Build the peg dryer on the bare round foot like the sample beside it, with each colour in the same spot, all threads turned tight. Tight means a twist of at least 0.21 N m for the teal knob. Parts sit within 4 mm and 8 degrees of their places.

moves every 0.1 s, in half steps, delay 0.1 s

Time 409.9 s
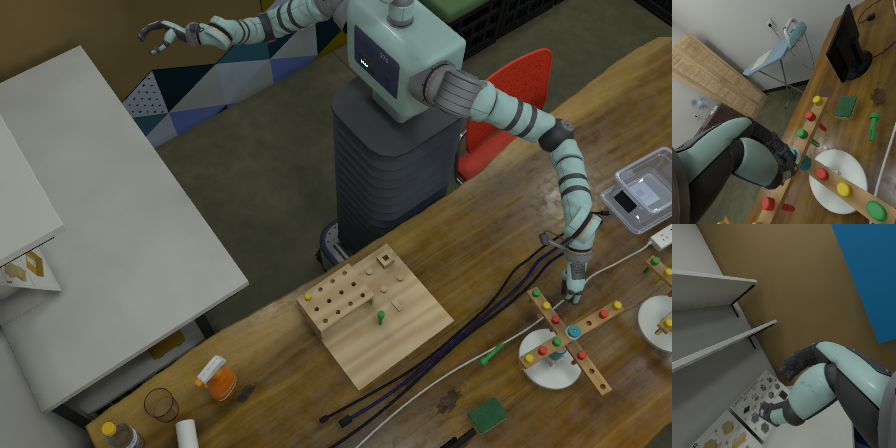C561 R363813569419522446442485580042t513512604i518567605m503567605e436854626 L637876407499600500490499600001t513466602i517455604m504450604e635838503

L571496462499476498500t500501500i500499500m500500501
L547524476499484496500t500496499i500502499m500501500
L522540490t501492498i500506499m500502499
L507536498t501492498
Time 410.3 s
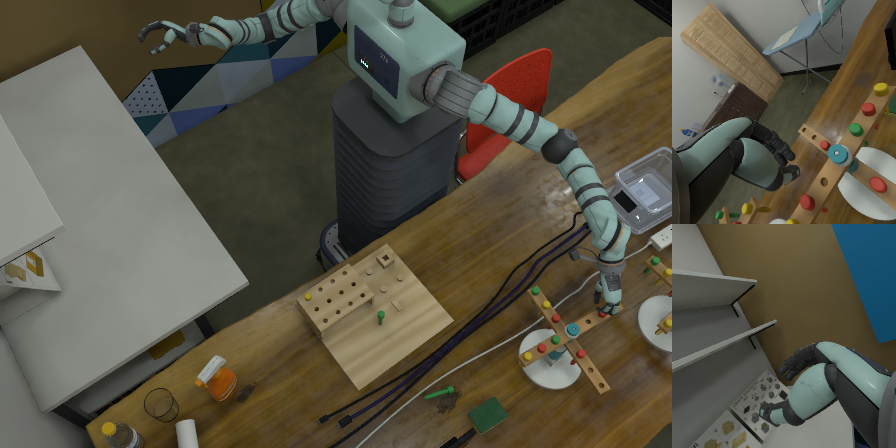C561 R363813569419522446442485580042t513512604i518567605m503567605e436854626 L653874398499600500473500596007t513469603i517452604m504448605e634836492

L499518502i500503499
Lt499507502i500495501m500500501
L498496501500500500500
hold
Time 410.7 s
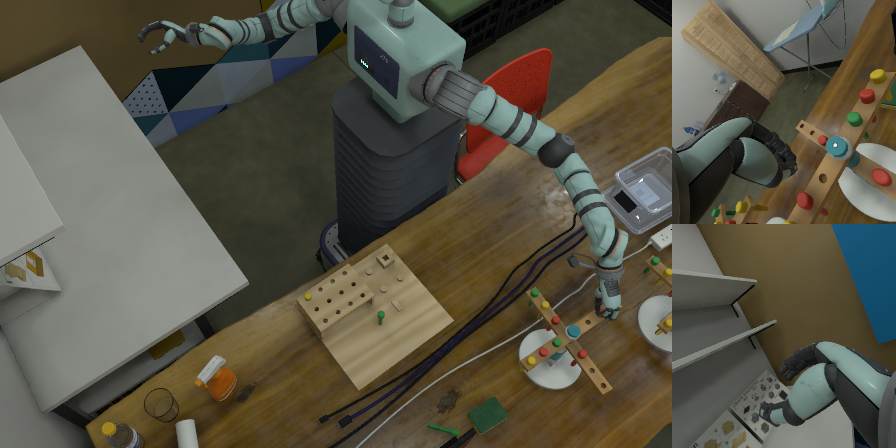C561 R363813569419522446442485580042t513512604i518567605m503567605e436854626 L654879398500600500472500596000t513465602i518454604m504450604e633838492

hold
hold
hold
hold
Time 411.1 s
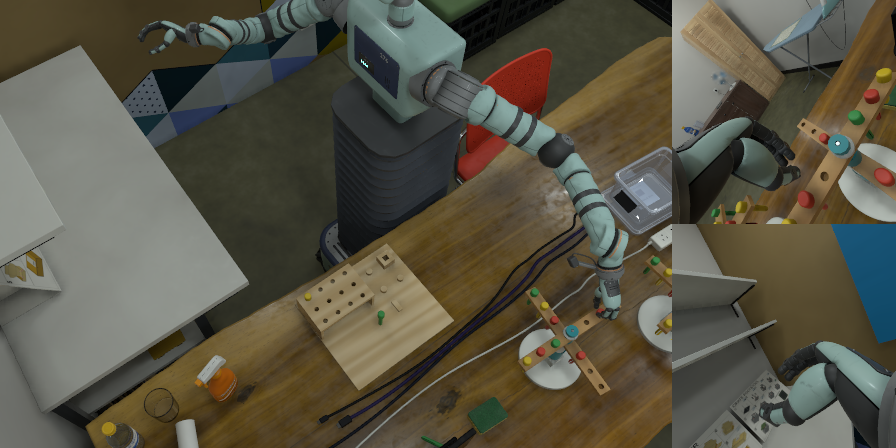C561 R363813569419522446442485580042t513512604i518567605m503567605e436854626 L654879398500600500472500596008t512471604i517450605m504450605e633838492

hold
hold
hold
hold
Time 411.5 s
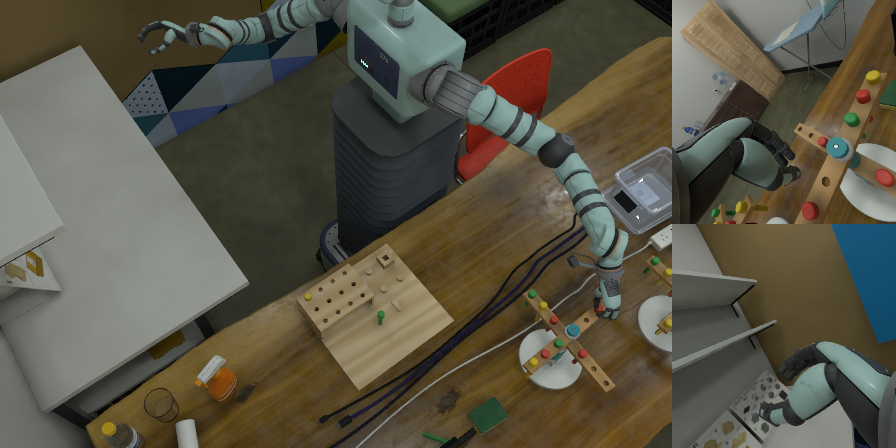C561 R363813569419522446442485580042t513512604i518567605m503567605e436854626 L654879398500600500472500596009t512471604i517450605m504450605e633838492

hold
hold
hold
hold
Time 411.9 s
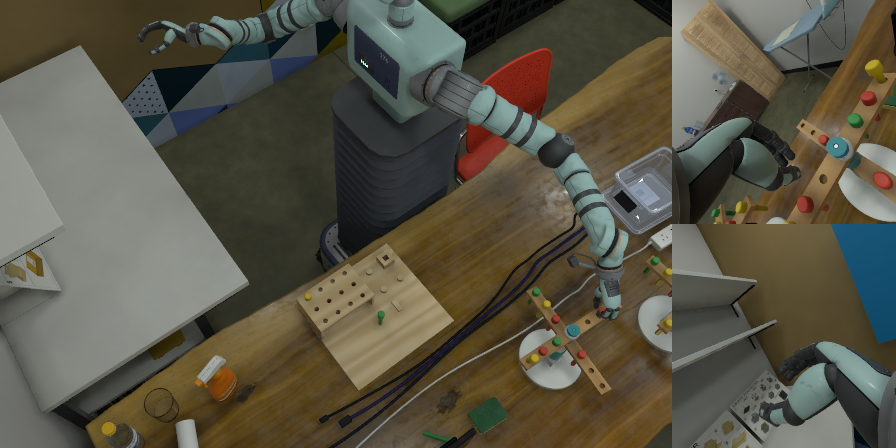C561 R363813569419522446442485580042t513512604i518567605m503567605e436854626 L654879398500600500472500596009t512471604i517450605m504450605e633838492

hold
hold
hold
hold
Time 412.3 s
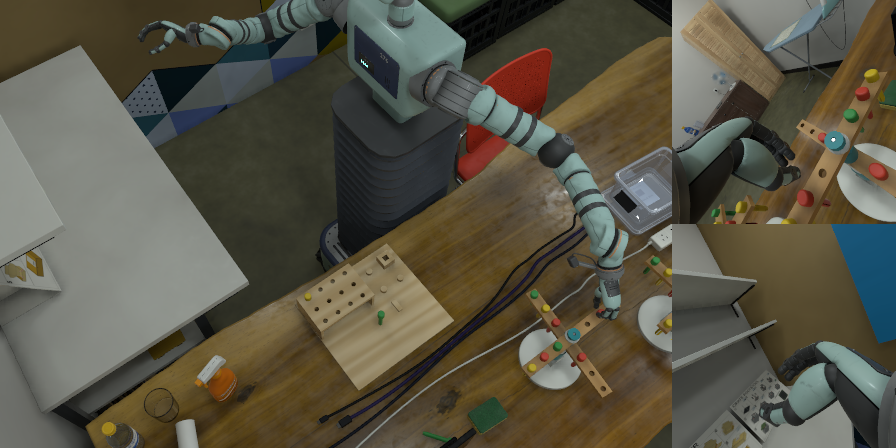C561 R363813569419522446442485580042t513512604i518567605m503567605e436854626 L654879398500600500472500596009t512471604i517450605m504450605e633838492

hold
hold
hold
hold
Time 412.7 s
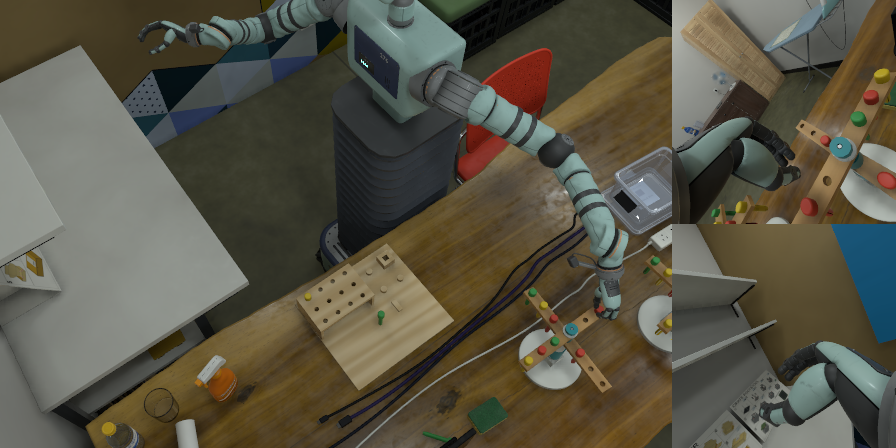C561 R363813569419522446442485580042t513512604i518567605m503567605e436854626 L654879398500600500472500596009t512471604i517450605m504450605e633838492

hold
hold
hold
hold
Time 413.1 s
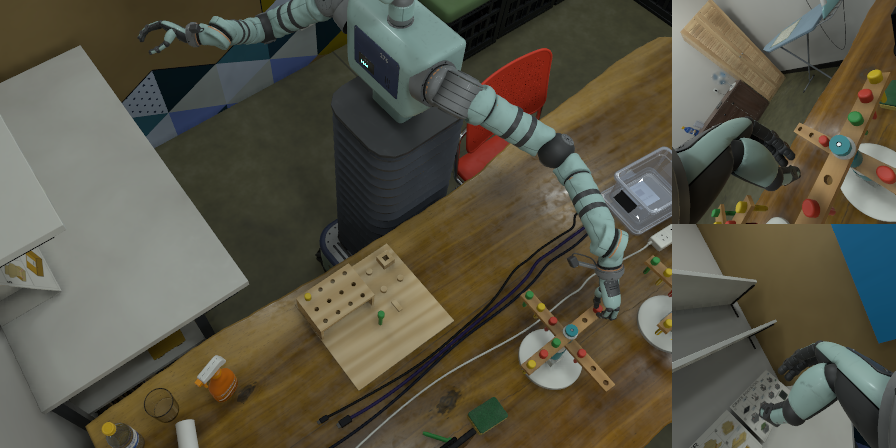C561 R363813569419522446442485580042t513512604i518567605m503567605e436854626 L654879398500600500472500596009t512471604i517450605m504450605e633838492

hold
hold
hold
hold
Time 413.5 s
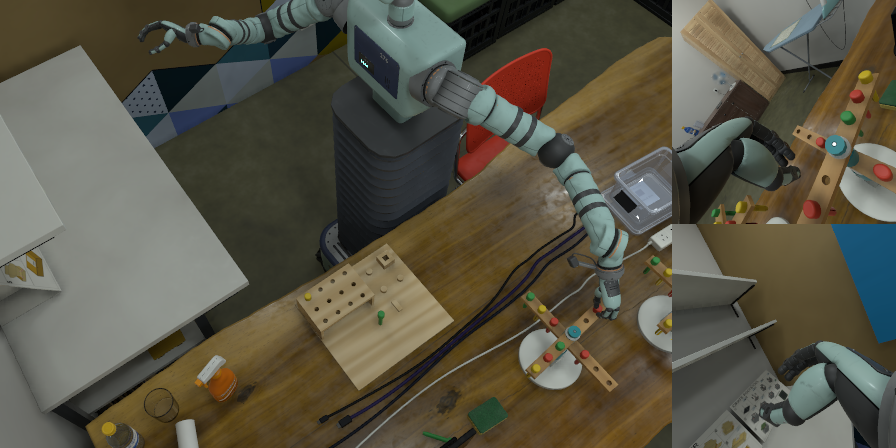C561 R363813569419522446442485580042t513512604i518567605m503567605e436854626 L654879398500600500472500596009t512471604i517450605m504450605e633838492

hold
hold
hold
hold
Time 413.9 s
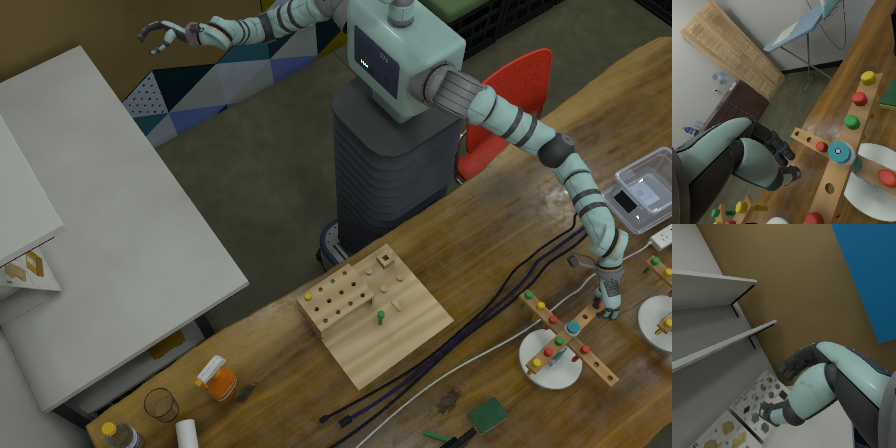C561 R363813569419522446442485580042t513512604i518567605m503567605e436854626 L654879398500600500472500596009t512471604i517450605m504450605e633838492

hold
hold
hold
hold
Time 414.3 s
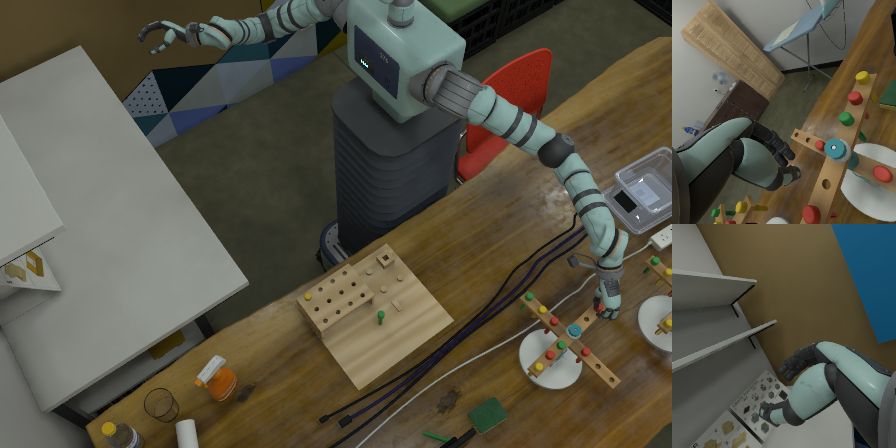C561 R363813569419522446442485580042t513512604i518567605m503567605e436854626 L654879398500600500472500596009t512471604i517450605m504450605e633838492

hold
hold
hold
hold
